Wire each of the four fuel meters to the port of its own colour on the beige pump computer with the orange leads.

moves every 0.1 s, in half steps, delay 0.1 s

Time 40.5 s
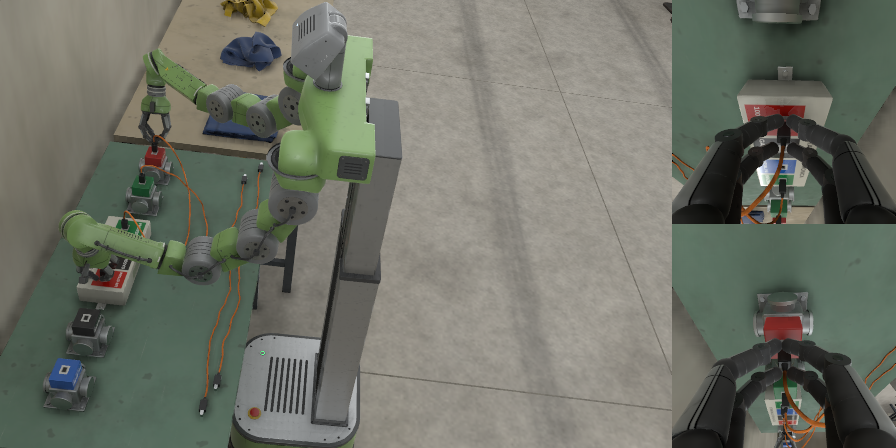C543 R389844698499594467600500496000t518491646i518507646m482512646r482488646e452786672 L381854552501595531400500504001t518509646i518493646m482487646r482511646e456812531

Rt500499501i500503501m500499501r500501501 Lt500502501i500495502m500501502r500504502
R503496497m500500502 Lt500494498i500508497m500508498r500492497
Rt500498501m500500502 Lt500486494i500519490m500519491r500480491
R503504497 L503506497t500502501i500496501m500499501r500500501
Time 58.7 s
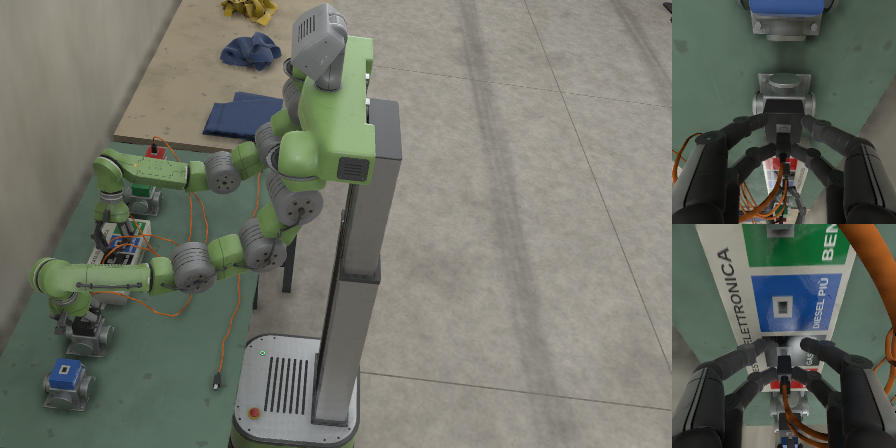C543 R381857579499595469600500496036t518474647i518526647m482514645r482486645e457808617 L381848508502595532400501504036t518526647i518474647m482485644r482513643e453797512

R500518500 L501518503
R500516500 L501516503
R502512501
hold
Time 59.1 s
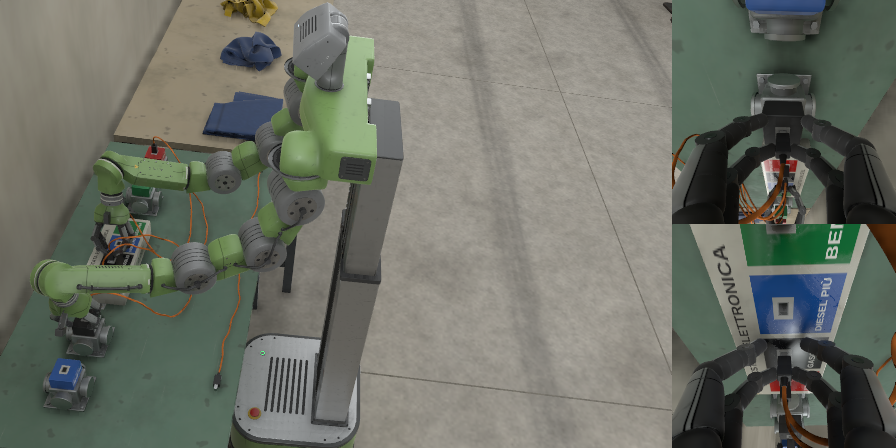C543 R381859579499595469600500496036t518474647i518526647m482514644r482486645e456808616 L381849508502595532400500504036t518526647i518474647m482485643r482513643e452798512

hold
hold
R502504501t500505500i500495500m500504502r500496502 L506506502t500495500i500505500m500494503r500507503
R504500500 L509500504
R503494499t500505500i500495500 L507494505t500495500i500505500m500494503r500506503
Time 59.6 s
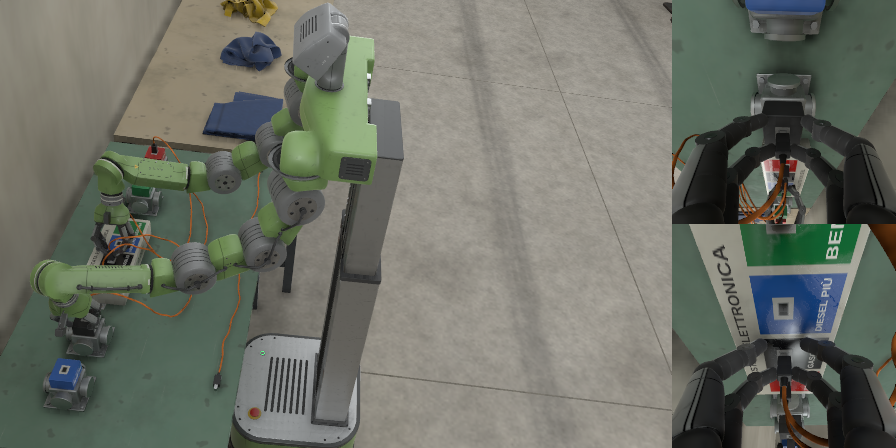C543 R381859579499595469600500496031t518477647i518524647m482516645r482484645e457808616 L381850508502595532400500504031t518524647i518476647m482483644r482516644e453799512

R503486499t500505500i500495500 L503482503t500495500i500505500
R504480502t500505500i500495500 L506478502t500495500i500505500
R506480502t500505500i500495500 L506478501499500502500t500495500i500505500
R504482502t500505500i500495500 L504482502t500495500i500505500
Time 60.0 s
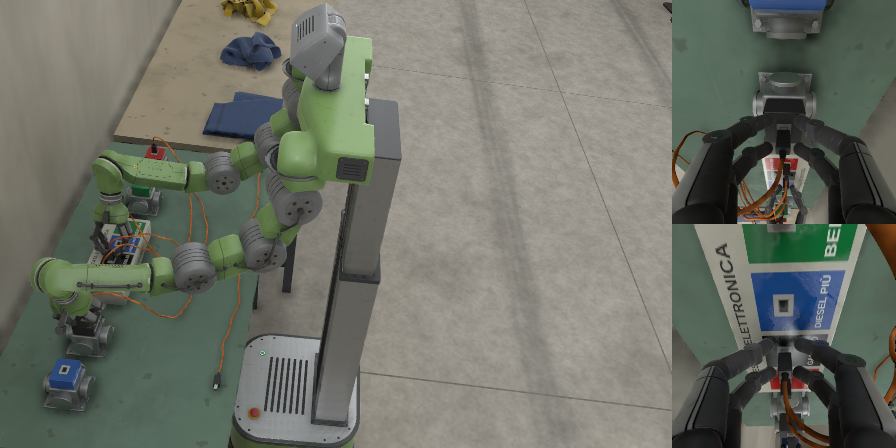C543 R381857579499595469600500496021t518482647i518519647m482518646r482482646e457808616 L381848509502595532400501504021t518518647i518482647m482479646r482520646e453798512

R501486503t500505500i500495500 L502486501t500495500i500505500
R501490503t500505500i500495500 L501488503t500495500i500505500
R501492503t500503499i500495499m500495499r500505499 Lt500496498i500507497m500507498r500493498
Rt500515493i500479490m500477491r500523491 Lt500485492i500523488m500525490r500475490
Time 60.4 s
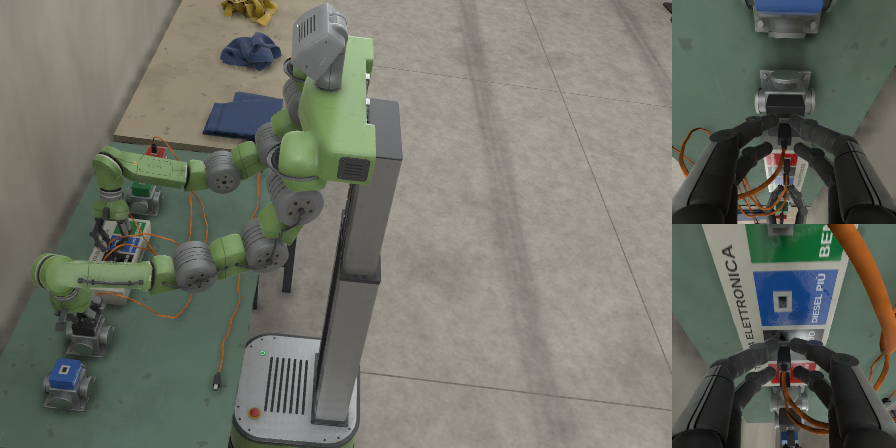C543 R381854579499595469600500496007t518489647i518512647m482518646r482482646e456807616 L381845509501595532400500504007t518511647i518488647m482479646r482520646e453797512

Rt500501500i500498500m500496500r500504500 L504496502t500500501i500501500m500504500r500497500
R504498502t500497502m500500502r500500502 Lm500499503r500501503
Rt500502499i500496499m500497499r500504499 Lt500499500i500502500m500502501r500498501
Rt500505498i500492497m500493497r500507497 Lt500495498i500507498m500507498r500493498
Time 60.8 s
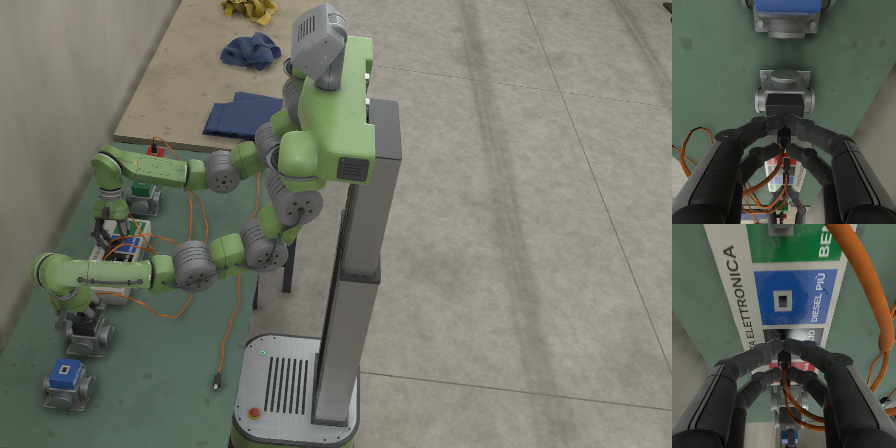C543 R381854579499595469600500496001t518491646i518508646m482511646r482489646e456807616 L381844509501595532400500504002t518510647i518492645m482487646r482512646e453797512

Rt500498501i500503501m500500501r500500501 Lt500493497i500509497m500509497r500491497
Lt500494498i500509497m500508497r500491497
Rm500501502r500499502 Lt500503501i500495502m500500502r500501502
hold
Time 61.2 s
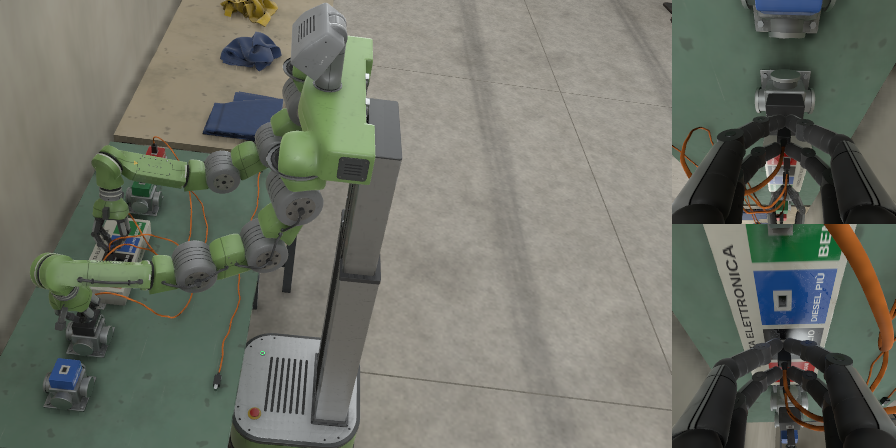C543 R381854579499595469600500496001t518491646i518508646m482510646r482490646e456807616 L381844509501595532400500504000t518507645i518495645m482490645r482509645e453797512

hold
R502506501m500499500 L504506502r500501501
R502512501r500501499 L502512501
R502516501 L501516503
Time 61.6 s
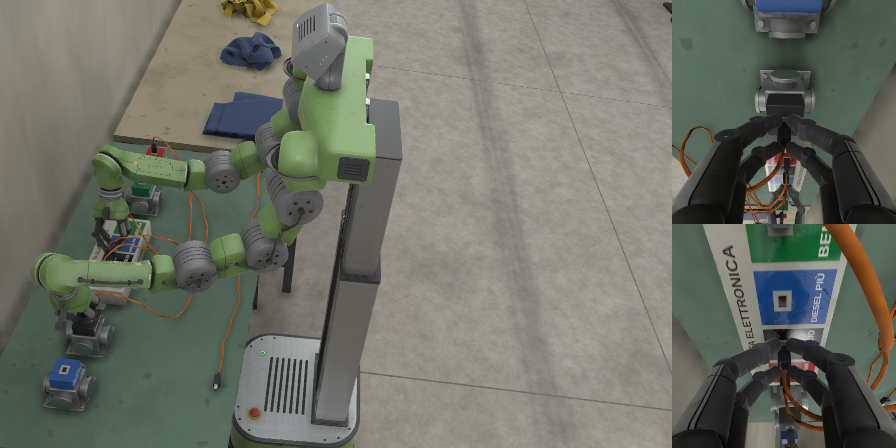C543 R381854579499595469600500496004t518490647i518510646m482511647r482490647e456807616 L381845509501595532400500504004t518510646i518490647m482489647r482511647e453797512

R502520501m500499499 L503522503
R502526501 L503530503m500501500r500499500
R500532500 L501534503
R498528499m500498500 L501532503m500501500
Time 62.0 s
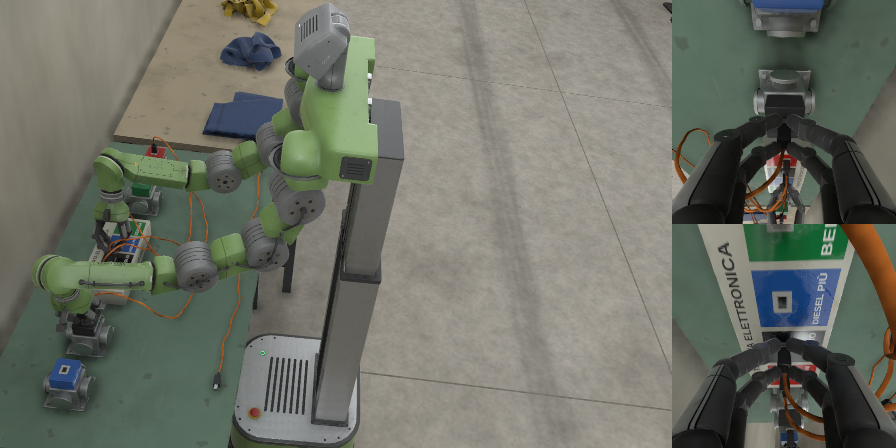C543 R381856579499595468600500496004t518490647i518510646m482511646r482489646e456807616 L381846509500595532400499504004t518510646i518490647m482490647r482511647e453798512

R500530500 L501534503
R501530503r500501501 L502534501
R500530504m500497501 L501534498
R500530504 L501534498m500502501
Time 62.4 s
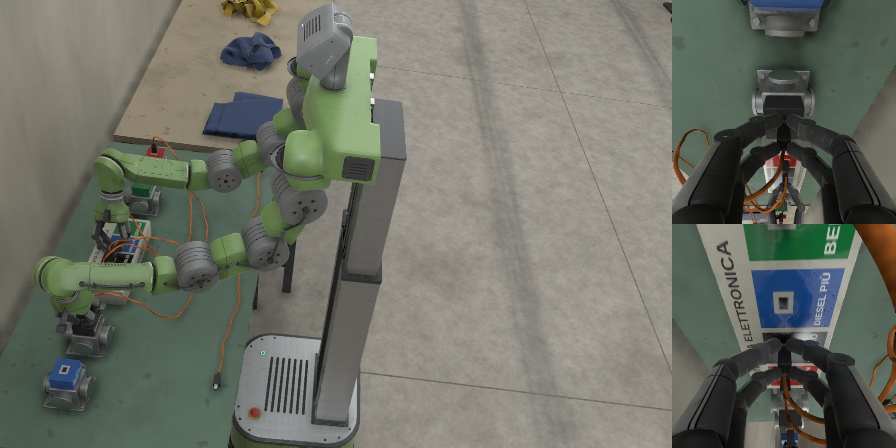C543 R381857579498594467600501496004t518490647i518510646m482511646r482490646e456807617 L381847509500594533400498504004t518510646i518490647m482489646r482511646e452798512

Rm500496501
Rr500501501 Lm500503501
Rm500496501
R499528502t500497500i500503500m500500501r500498501 L501530498t500504500i500496500m500499501r500502501
R501512503t500491500i500509500m500506501r500491501 L503512499t500509500i500491500m500492501r500509501
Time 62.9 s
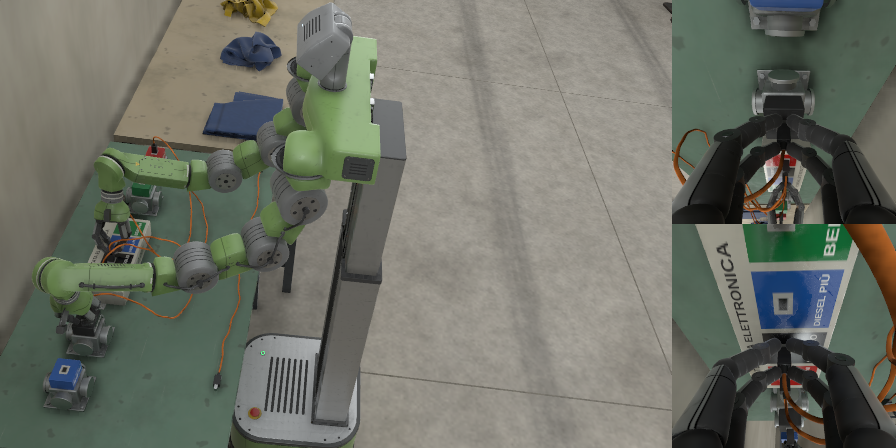C543 R381857579498594467600501496004t518490647i518510646m482511646r482489646e456807617 L381847509500594534400498504004t518510646i518490647m482489646r482511646e452798512

R502494505t500486500i500514500m500514501r500483501 L503494497t500514500i500486500m500484501r500517501
R503480519t500488500i500513500m500519501r500480501 L502482486t500512500i500487500m500482501r500520501
R508464536r500490499 L506470472497500503500m500490500r500513500
R524444556502500505500m500505499r500498499 L529464462499500508500m500497500r500503500
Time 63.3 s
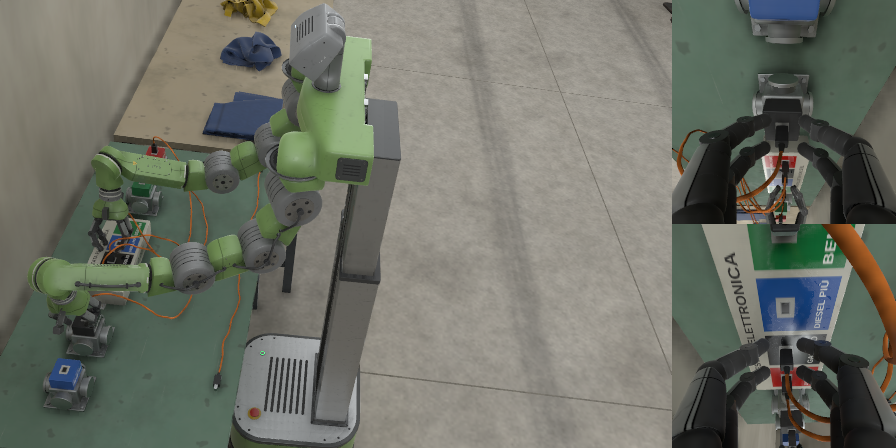C543 R381854582499595469600499496033t518475647i518525646m482527647r482472647e457808618 L380845505501595532400500504034t518525646i518475647m482473647r482529647e453796511

R537426566502500510500m500499499 L548462460496500515500r500497500
R545410567503500519500r500502500 L564468469488502523500m500501500
R553404569508500527500 L569476482479502528500
R558412577516498533500 L564484493472502525500
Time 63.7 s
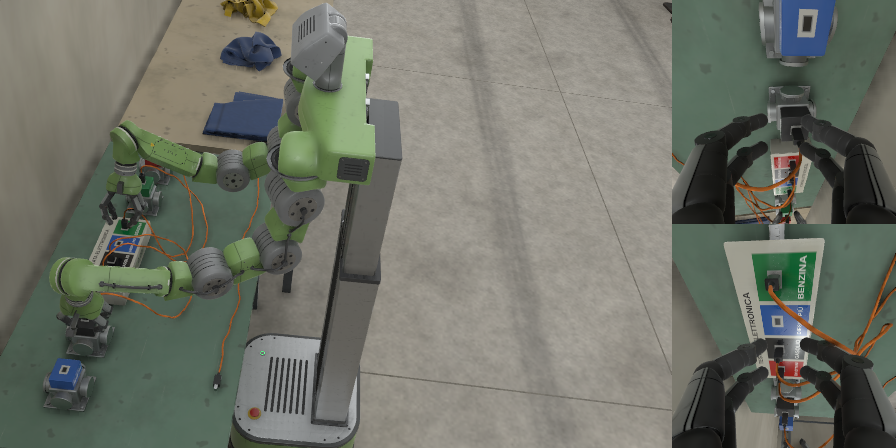C543 R389836596486595471599513496035t518474647i518526646m482526646r482474647e467811623 L392838498486596524401484506036t518526646i518474647m482473647r482526647e468802513

R563426586523496534500 L555488498468504523500
R561450591530496532500 L546492498465504520500
R560472593535494530500 L542494498462504517500
R556490592540494524500 L541496500461506514500
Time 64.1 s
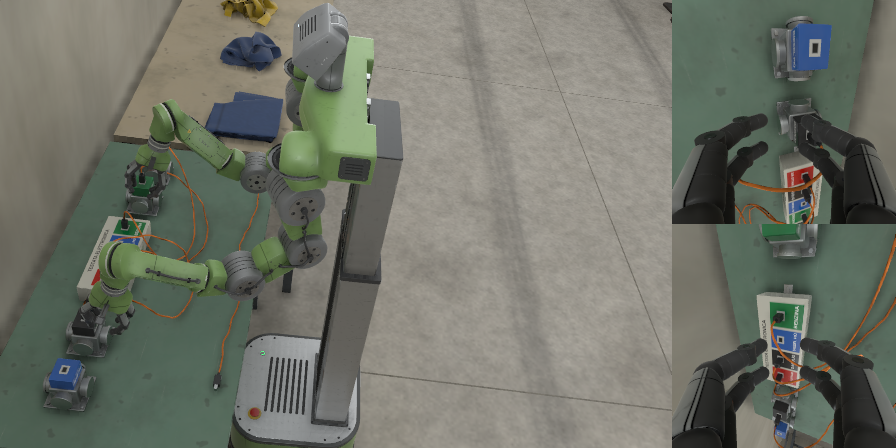C543 R400825613465593486594535502036t518474647i518526646m482526646r482474647e480813626 L401836497472596504405472512036t518526646i518474647m482474647r482526647e481809519

R553500590544494519500 L541496500462506512500
R553504590547496512500 L541498500461504509500
R553506590548496505500 L540500502462502508500
R555506591550498500500 L540502502461502505500
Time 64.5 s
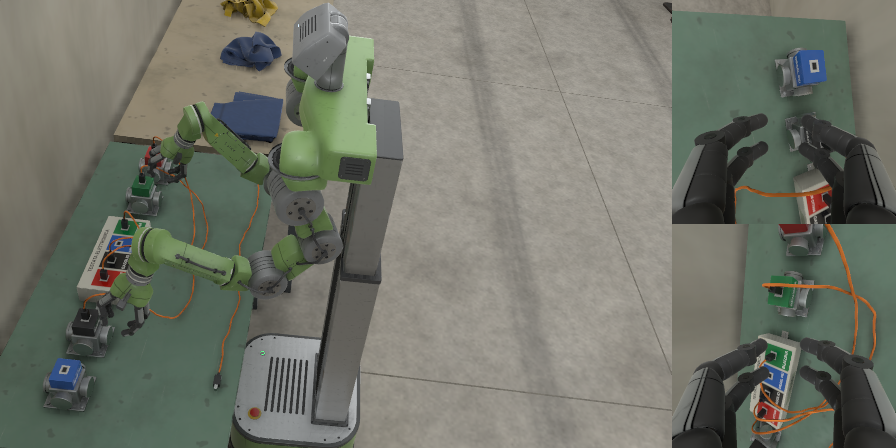C543 R410824632454588512588544518036t518474647i518526646m482526646r482474647e497817628 L409835496464591478408470524036t518526646i518474647m482474647r482526647e495815527

R555508591549500497500 L541502500460502502500
R553508590549502497500 L541504500458500502500
R555510591550502495500 L540504502458500502500
R555510591552502496500 L540506502460500502500
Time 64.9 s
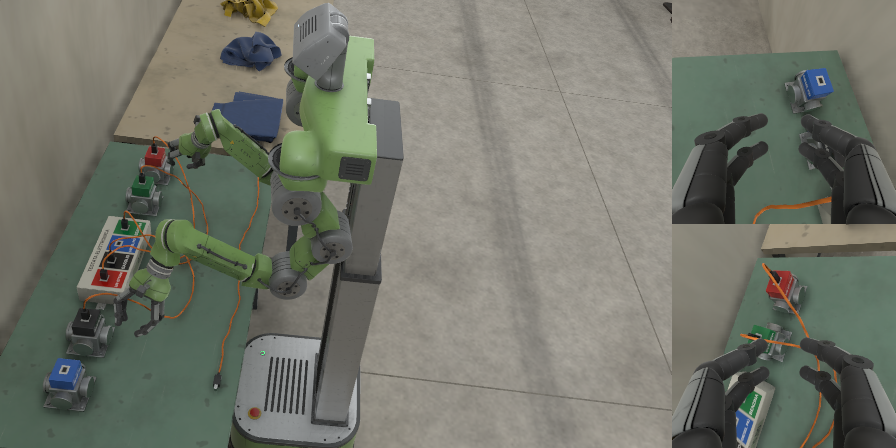C543 R421826652455579541589534532036t518474647i518526646m482526646r482474647e511819629 L417835496462580453409476533036t518526646i518474647m482474647r482526647e509818531

R553510588550504495500 L541508500460498502500
R552510586549508493500 L541508500458498502500
R551510585547514492500 L540508502458500502500
R548512586545520491500 L543510501460500502500
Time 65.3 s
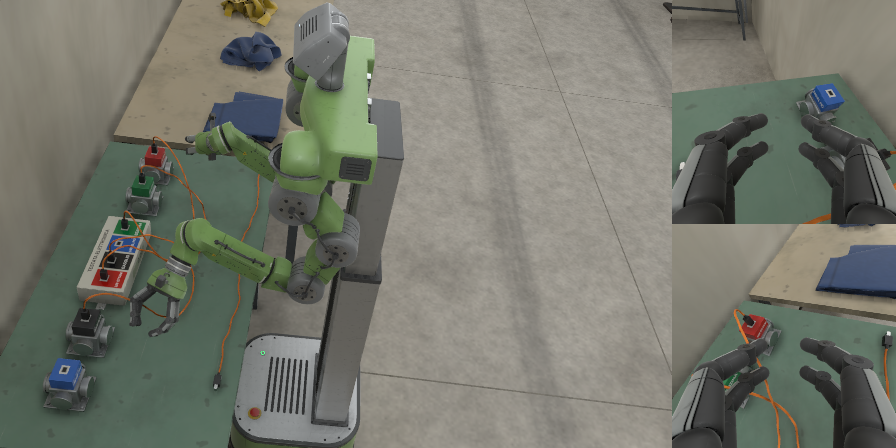C543 R434827674462560570592516536036t518474647i518526646m482526646r482474647e528821629 L427836495461559429409487539037t518526646i518474647m482474647r482526647e524819528

R548514586543524490500 L546512500461496500500
R554518593539528491500 L555516498461490500500
R559524600534532493500 L565518495463484499500
R567538598527536494500 L580522491474476500500
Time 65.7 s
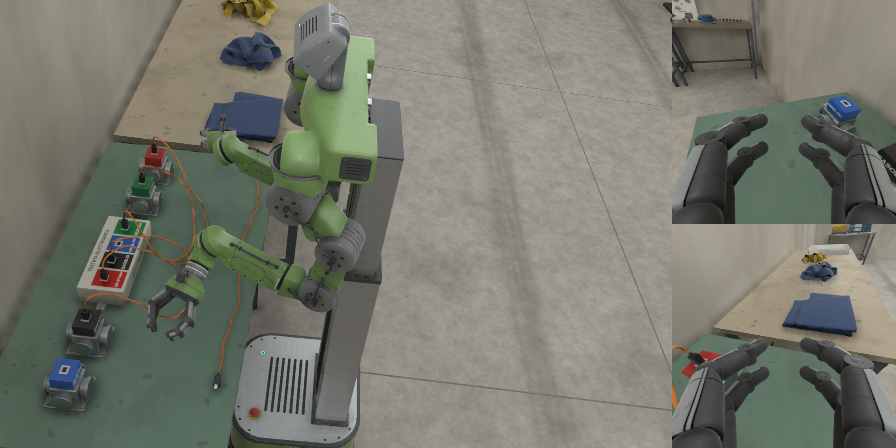C543 R445830694480540589598502520036t518474647i518526646m482526646r482474647e531823626 L439838495466537414407497536037t518526646i518474647m482474647r482526647e532818521

R572556590520536498500 L589530486485466500500
R576574572512532498500 L591544485494462499500
R577588553505526498500 L584556486498462499500
R569590532503516499500 L565564486501470498500
